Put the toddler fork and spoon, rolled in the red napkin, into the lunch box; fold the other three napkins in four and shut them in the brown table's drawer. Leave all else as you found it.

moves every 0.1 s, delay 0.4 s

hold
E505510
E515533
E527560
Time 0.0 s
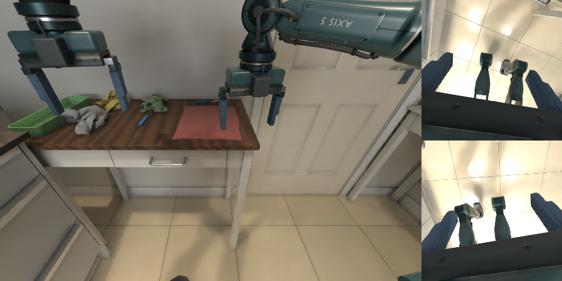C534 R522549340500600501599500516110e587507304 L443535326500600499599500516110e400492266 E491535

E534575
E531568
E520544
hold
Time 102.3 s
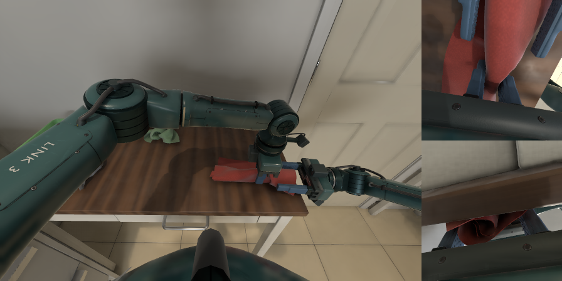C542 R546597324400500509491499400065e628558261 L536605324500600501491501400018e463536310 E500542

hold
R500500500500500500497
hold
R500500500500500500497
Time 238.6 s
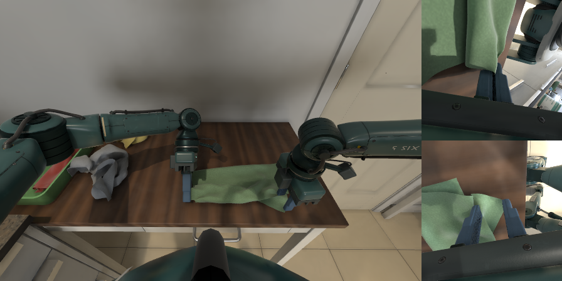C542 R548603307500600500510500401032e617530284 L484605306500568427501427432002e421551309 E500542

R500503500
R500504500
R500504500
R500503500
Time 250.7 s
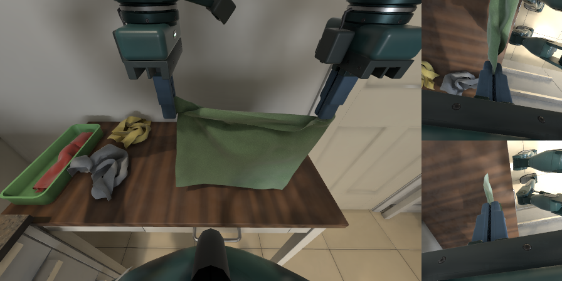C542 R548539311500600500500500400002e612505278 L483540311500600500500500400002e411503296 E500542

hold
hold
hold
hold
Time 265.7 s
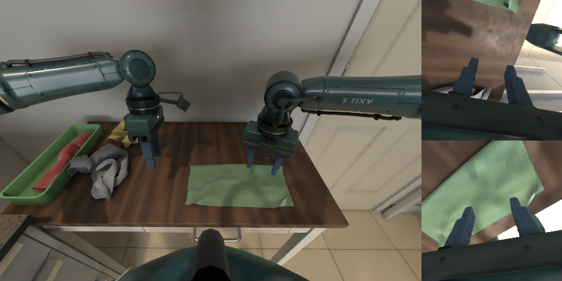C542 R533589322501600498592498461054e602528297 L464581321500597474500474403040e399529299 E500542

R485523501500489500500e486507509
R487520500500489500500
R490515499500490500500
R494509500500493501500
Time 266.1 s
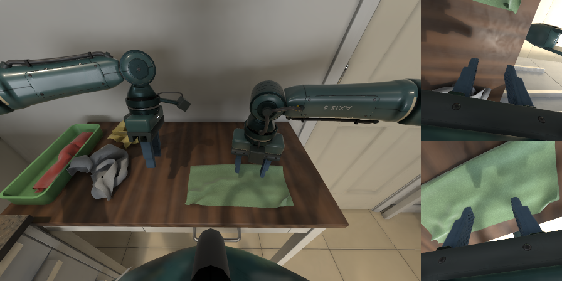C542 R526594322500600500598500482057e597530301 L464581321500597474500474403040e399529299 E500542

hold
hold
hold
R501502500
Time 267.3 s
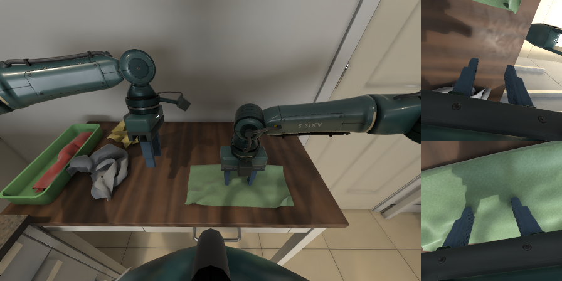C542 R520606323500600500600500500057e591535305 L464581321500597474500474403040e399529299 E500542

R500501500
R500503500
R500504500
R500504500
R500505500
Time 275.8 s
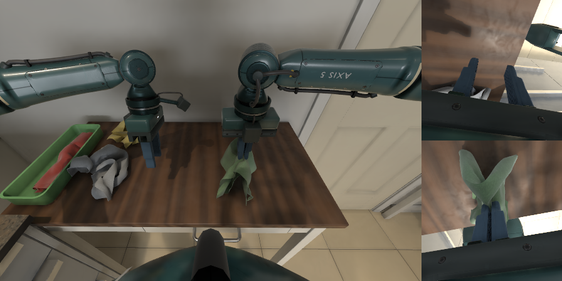C542 R520576323501600500600499500003e592521302 L464581321500597474500474403040e399529299 E500542

R500491500
hold
hold
hold
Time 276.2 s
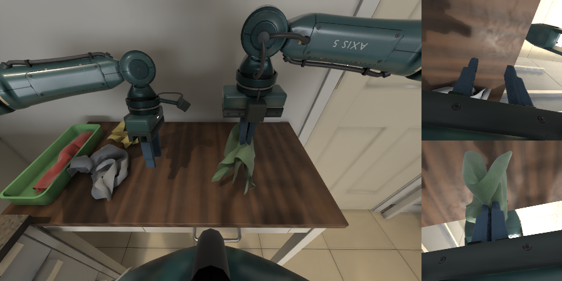C542 R520564323501600500600499500003e591516301 L464581321500597474500474403040e399529299 E500542

hold
hold
hold
hold
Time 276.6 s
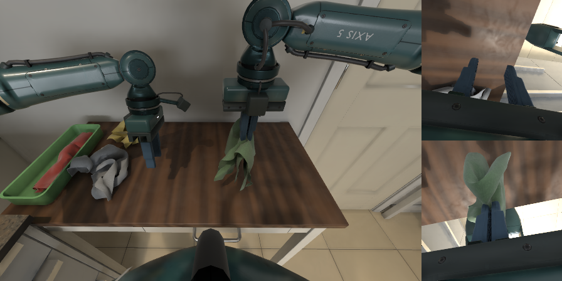C542 R520562323500600500600500500003e591515301 L464581321500597474500474403040e399529299 E500542

hold
hold
hold
hold
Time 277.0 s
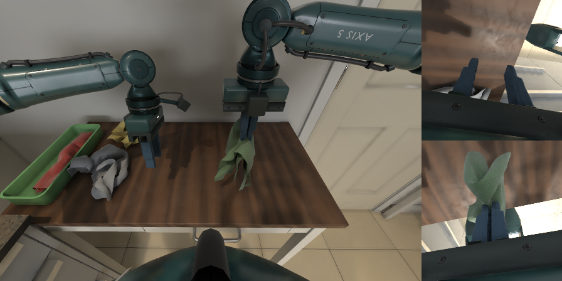C542 R520562323500600500600500500003e591515301 L464581321500597474500474403040e399529299 E500542

hold
hold
hold
hold
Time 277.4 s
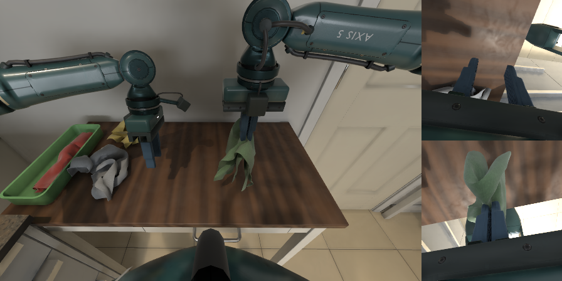C542 R520562323500600500600500500003e591515301 L464581321500597474500474403040e399529299 E500542

hold
hold
B499500500
B493499500
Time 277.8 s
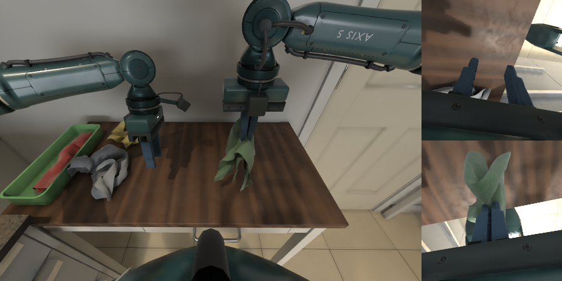C542 R520562323500600500600500500003e591515301 L464581321500597474500474403040e399529299 E500542

B482497500
B470495500
B459493500
B450491499
B443490499
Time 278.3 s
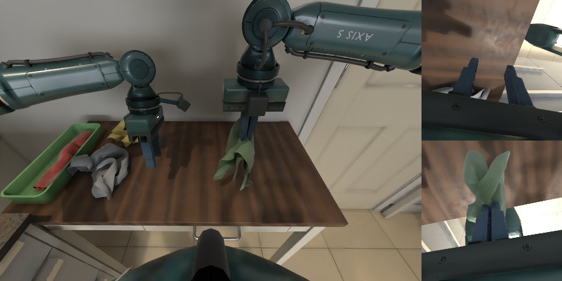C542 R520562323501600500600499500003e591515301 L464582321500596474500474404040e399529299 E500542

B439490499
B437489500
B437489500
B441490500
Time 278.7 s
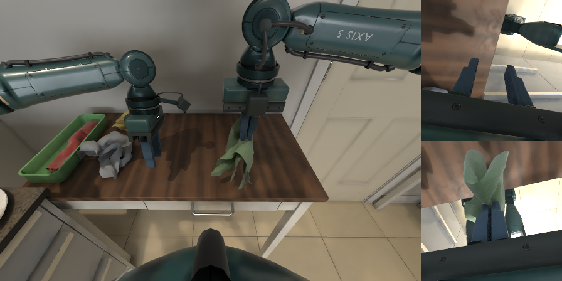C542 R520562323501600500600499500003e590515304 L464581321500596474500474404040e398529301 E500542

B446491499
B453492499
B462494500
B472495500
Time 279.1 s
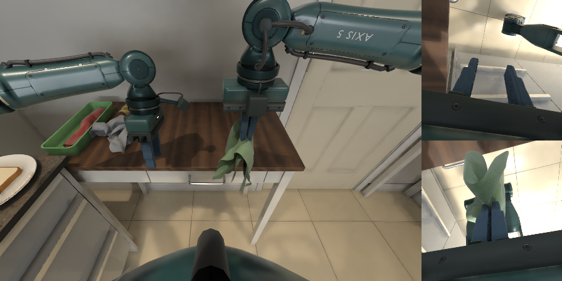C542 R519562323500600500600500500003e590515304 L464581321500597474500474403040e398529302 E500542

B484497500
hold
hold
B500500500
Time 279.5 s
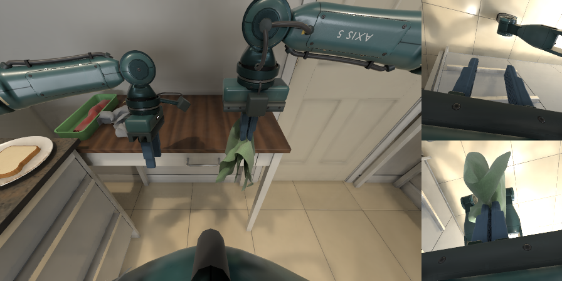C542 R519562323500600500600500500003e590515303 L464581321500597474500474403040e398529301 E500542

hold
L500502501501499501500
L500507507504498502500
L500513513507496503500
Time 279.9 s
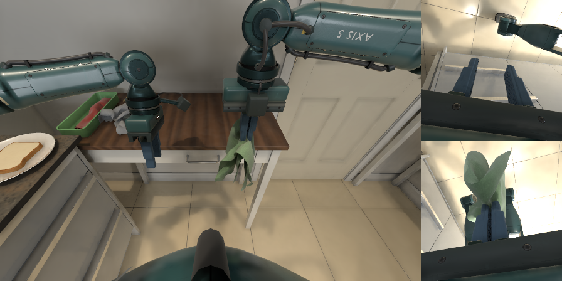C542 R520562323501600500600499500003e591515301 L464581321500597474500474403040e399529298 E500542

L499518517510494504500
L499523523514492504500
L499526528517492505500e504501503
L498527532520493505500e506501504
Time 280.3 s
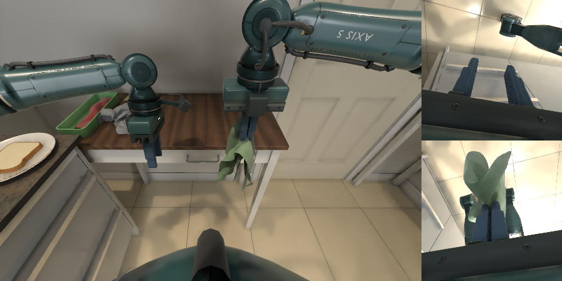C542 R520562323501600500600499500003e591515301 L464584323498598478503478403040e399530299 E500542

L499526535522494503500e506503504
L502525537524495502500e506503504
L505523537525498500500e506503504
L508520534525501498500e506505504
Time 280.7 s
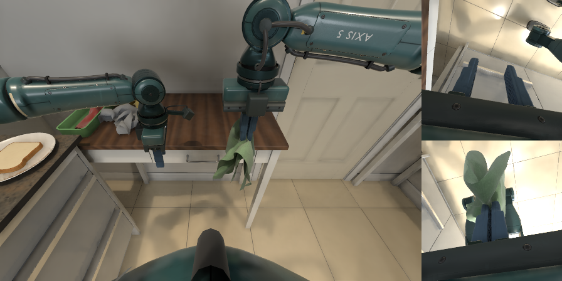C542 R520562323501600500600499500003e591515301 L464594334493600499515500401040e401531300 E500542

L512518529524504496500e506507504
L517516524522507495500e506507504
L522513518519510494500e507505504
L525512511516513493500e508504504
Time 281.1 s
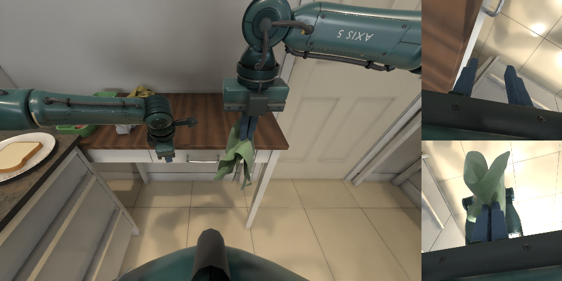C542 R520562323500600500600500500003e591515301 L465605350490594533520535408040e403532302 E500542

L525511504513514493500e505503503
L528513498510515492500e505505503
L528516495506515493500e508505504
L525518494503514495500e508506504
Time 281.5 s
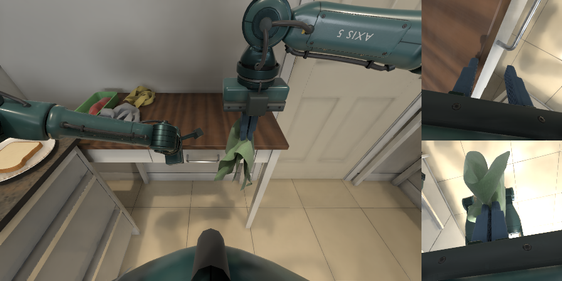C542 R520561323500600500600500500003e591515301 L473611359503579561514560421040e406535304 E500542

L523517493501513496500e508506504
L513508492501510497500e502501501
L507504492500506498500
L503502496500503499500
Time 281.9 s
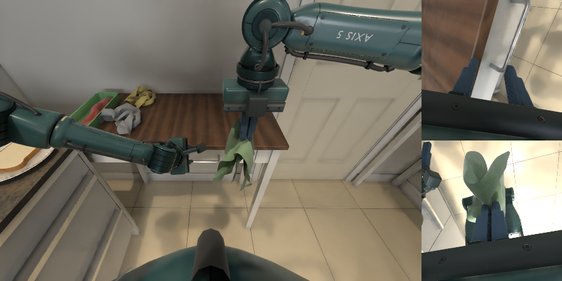C542 R520562323501600500600499500003e591515301 L483616357523569569506570429040e408536305 E500542

hold
hold
hold
hold
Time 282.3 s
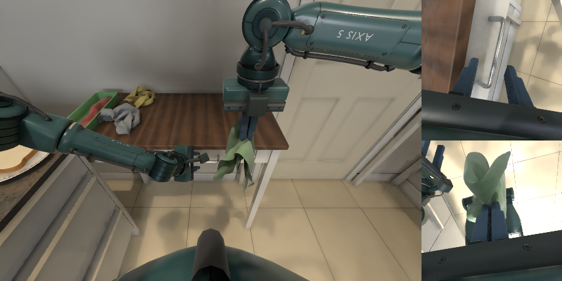C542 R520562323501600500600499500003e591515301 L488619354533566567500571429040e410538306 E500542

hold
hold
hold
hold
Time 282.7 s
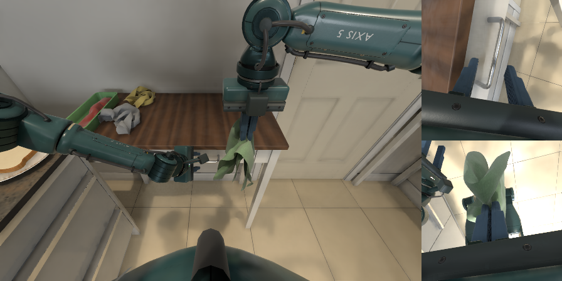C542 R520562323500600500600500500003e591515301 L488619354534566567500571430040e410538306 E500542

hold
hold
hold
hold
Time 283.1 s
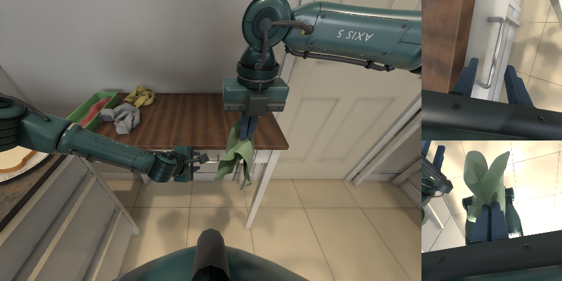C542 R520562323500600500600500500003e591515301 L488619354534566567500571430040e410538306 E500542

L502503502500500500496
L503506505499500500494
L504509507
L505511508500500500497
L506512508
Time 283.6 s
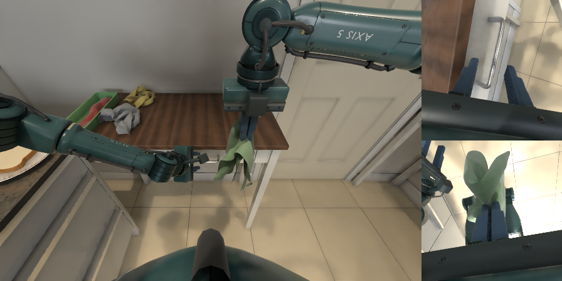C542 R520562323500600500600500500003e591515301 L488619354534566567500571430040e410538306 E500542

L505511509
L505511509
L505511510
L505510509
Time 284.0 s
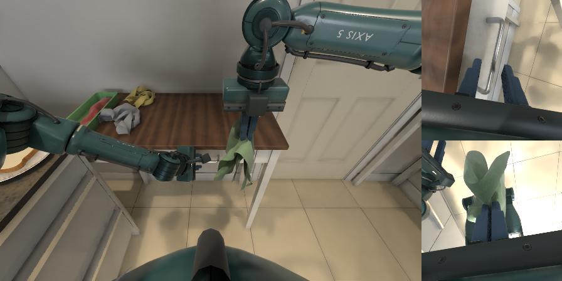C542 R520562323501600500600499500003e591515301 L490623357534567566500570429031e412541307 E500542

L504507508
L502504505
hold
hold
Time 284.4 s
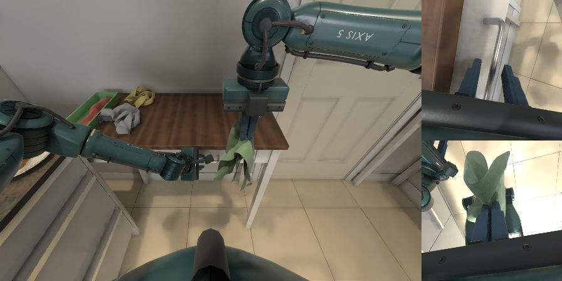C542 R520562323501600500600499500003e591515301 L492628361534567566500570429031e416545308 E500542

hold
L500499500500500500489
L500499500500500500479
L500500500
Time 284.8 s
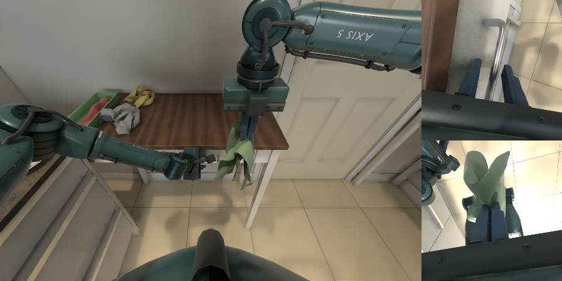C542 R520562323500600500600500500003e591515301 L493630363534567566500571429031e418547309 E500542

L500500500500500500477
hold
hold
hold
hold
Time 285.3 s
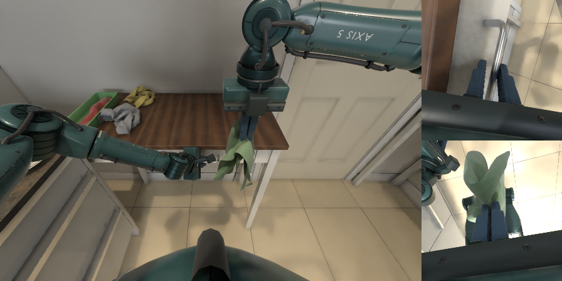C542 R520562323500600500600500500003e591515301 L493630363534567566500570429014e418547309 E500542

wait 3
L500498500
L500498497
L501498492
L501499488
L501499486
L501499485
L501499483
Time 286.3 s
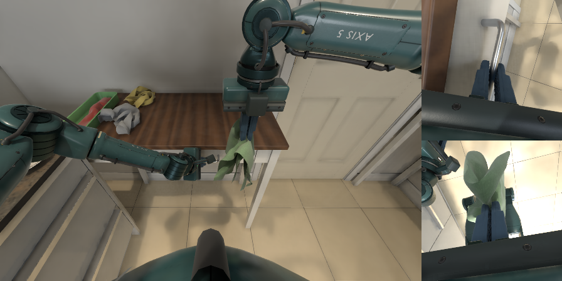C542 R520562323500600500600500500003e591515301 L493630363534567566500570429009e418547308 E500542

L501499481
L501499479
L501499479
L501500479500501500500
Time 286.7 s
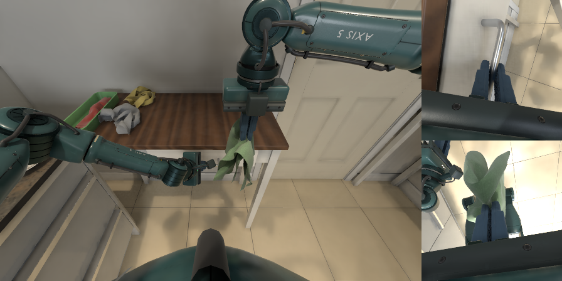C542 R520562323500600500600500500003e591515301 L493630357534567566501570429009e416548308 E500542

L501500478
L501500477
L501500477
L501500477
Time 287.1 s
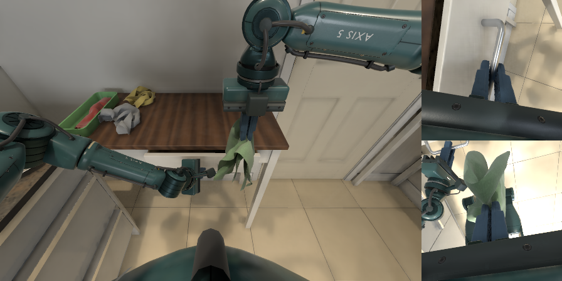C542 R520562323500600500600500500003e591515301 L493630349534566567501571429009e414550306 E500542

L501500477
L501500478
L501500479
L501501481
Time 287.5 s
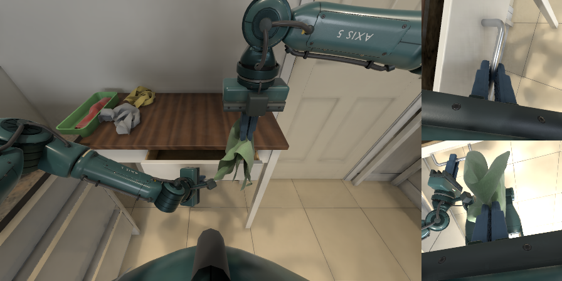C542 R520562323500600500600500500003e591515301 L493630340534566567501571430009e412552305 E500542

L501501482
L501501483
L501501485
L501501487
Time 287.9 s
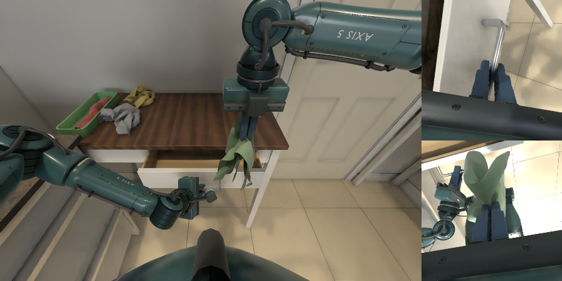C542 R520562323500600500600500500003e591515301 L493630331534566567501571430009e411555304 E500542

L501501489
L501501492
hold
hold
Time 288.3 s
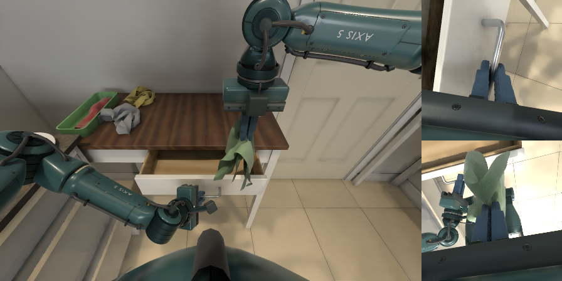C542 R520562323500600500600500500003e591515301 L493630324534566567501571430009e410558304 E500542

hold
L501501497
L501501495
L501501494
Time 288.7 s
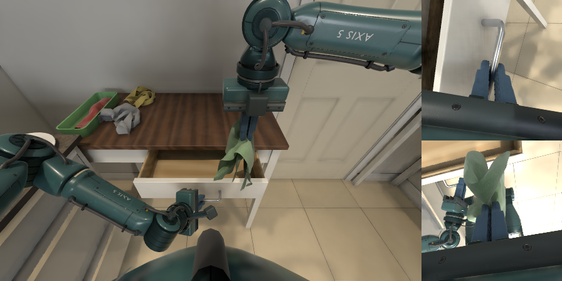C542 R520562323501600500600499500003e591515301 L493630321534566567501571430009e410559303 E500542

L501501493
L501501492
L501501492
L501501493
L501501493
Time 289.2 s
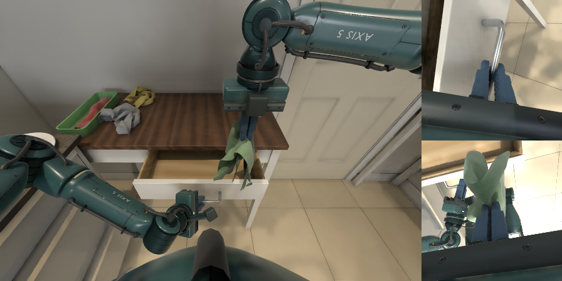C542 R520562323501600500600499500003e591515301 L493630320534566567501571430009e410559303 E500542

L501501492
L501501492
L501501493
L501501493
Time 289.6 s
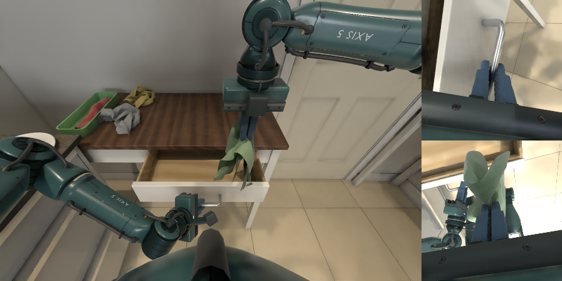C542 R520562323501600500600499500003e591515301 L493630318534566567501571430009e410560303 E500542

L501501492e503500501
L501501492
L501501493
L501501493
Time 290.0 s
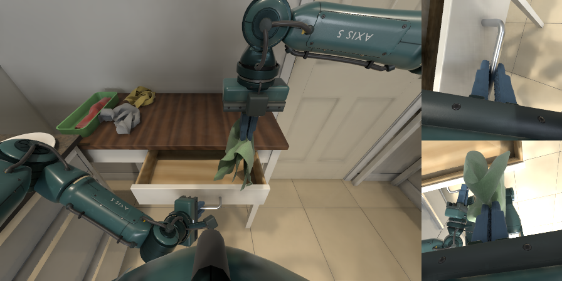C542 R520562323501600500600499500003e591515301 L493630315534566567501571430009e410562302 E500542

L501501492
L501501492
L501501492
L501501493
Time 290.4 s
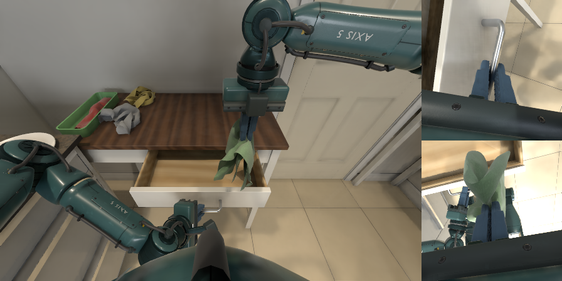C542 R520562323501600500600499500003e591515301 L493630313534566567501571430009e411562303 E500542

L501501493
L501501492
L501501492
L501501492
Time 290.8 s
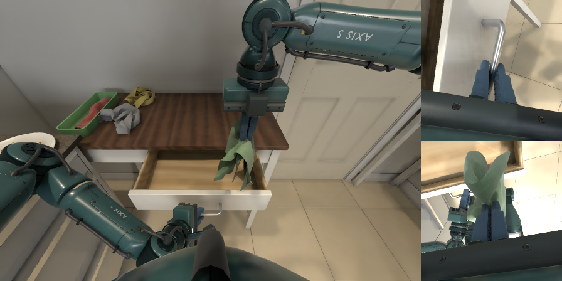C542 R520562323501600500600499500003e591515301 L493630310534566567501571430009e412564302 E500542

L501501492
L501501492
L501501493
L501501493
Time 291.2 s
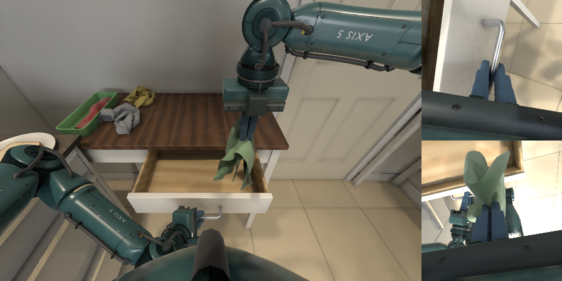C542 R520562323501600500600499500003e591515301 L493630307534566567501571430009e412565302 E500542

L501501492e498507496
L501501493e496509494
L501501494e496507495
Le498504497
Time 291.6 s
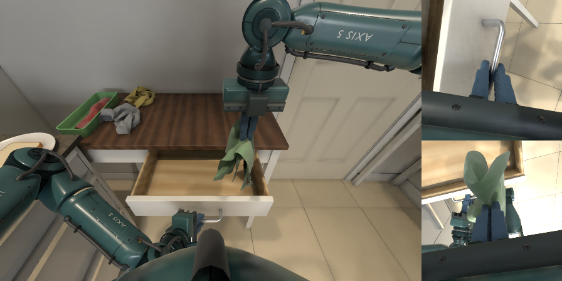C542 R520562323501600500600499500003e591515301 L493630305534566567501571430009e412566301 E500542

hold
hold
L501501499499501500510
hold
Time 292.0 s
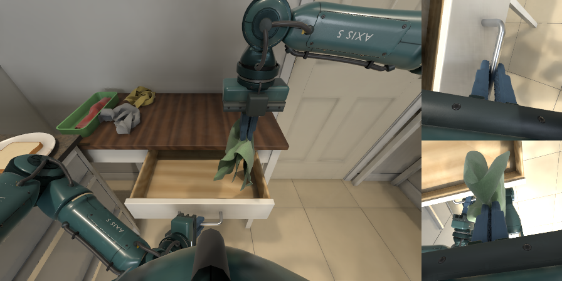C542 R520562323500600500600500500003e591515301 L493630303534566567501571430009e411570300 E500542

L500501500500501500509
L500501500
L500501500500500500511
hold
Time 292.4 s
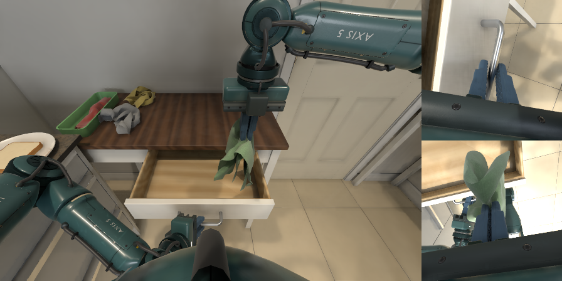C542 R520562323500600500600500500003e591515301 L493630303534566567500571429018e411570299 E500542

hold
L499497497
L497493493
L495489491
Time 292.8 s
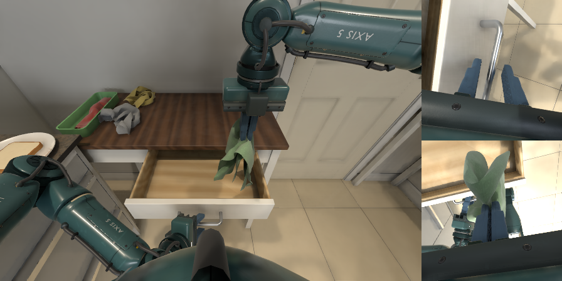C542 R520562323500600500600500500003e591515301 L493630303534566567500571429034e411570299 E500542

L495487491
L495485495496499502500
L495484500491497504500
L495483504489497504500
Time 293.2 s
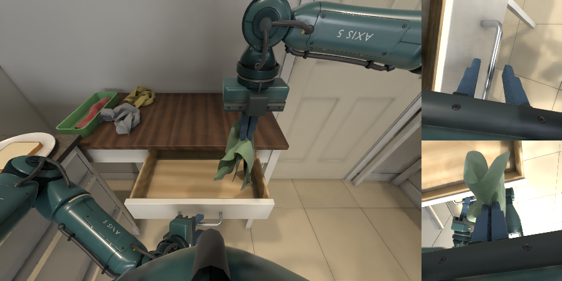C542 R520562323500600500600500500003e591515301 L493628301535566566500571429034e410570299 E500542

L495483505488497505500e496474508
L495482506488497505500e497471508
L495481508488497505500
L494481508487497505500
